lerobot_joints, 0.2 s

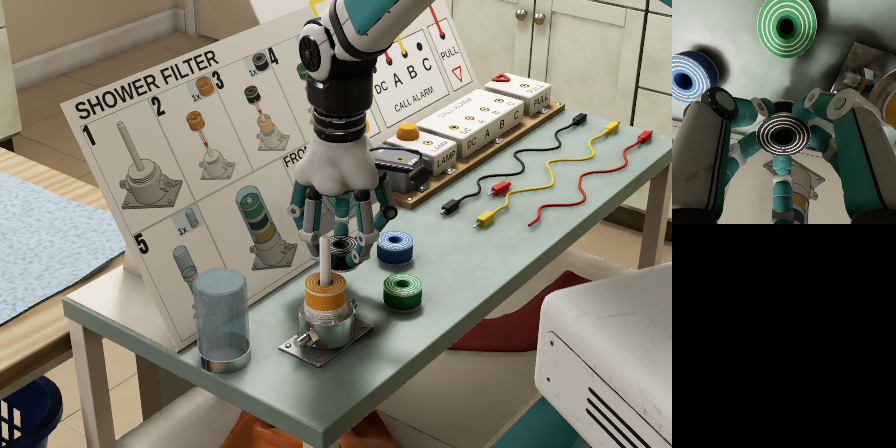R joints -10 68 63 0 49 -71, 725 119 60, 0 0 -100, 15 99 0, 38, tips 0 -26 146, 24 -8 145, 19 19 146, -18 22 146, -27 -6 146. Torso joints 828. Camera -340 563 730, 81 -33 -49, -38 -92 -1
{"j1.pos": -10.1, "j2.pos": 68.3, "j3.pos": 62.8, "j4.pos": -0.2, "j5.pos": 48.8, "j6.pos": -70.9, "grip.pos": 24, "thumb_x.pos": 0.0, "thumb_y.pos": -26.3, "thumb_z.pos": 145.8, "index_x.pos": 24.3, "index_y.pos": -8.2, "index_z.pos": 145.0, "middle_x.pos": 19.1, "middle_y.pos": 18.7, "middle_z.pos": 145.6, "ring_x.pos": -18.0, "ring_y.pos": 21.9, "ring_z.pos": 146.2, "little_x.pos": -27.5, "little_y.pos": -6.2, "little_z.pos": 145.5, "t1.pos": 828.2}

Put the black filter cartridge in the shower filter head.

{"j1.pos": -10.8, "j2.pos": 61.3, "j3.pos": 68.3, "j4.pos": -0.1, "j5.pos": 50.4, "j6.pos": -70.2, "grip.pos": 15, "thumb_x.pos": 0.0, "thumb_y.pos": -6.2, "thumb_z.pos": 134.3, "index_x.pos": -0.4, "index_y.pos": 0.2, "index_z.pos": 130.3, "middle_x.pos": -4.0, "middle_y.pos": 0.8, "middle_z.pos": 129.1, "ring_x.pos": 2.5, "ring_y.pos": -1.6, "ring_z.pos": 128.7, "little_x.pos": 1.8, "little_y.pos": -1.2, "little_z.pos": 129.6, "t1.pos": 828.2}
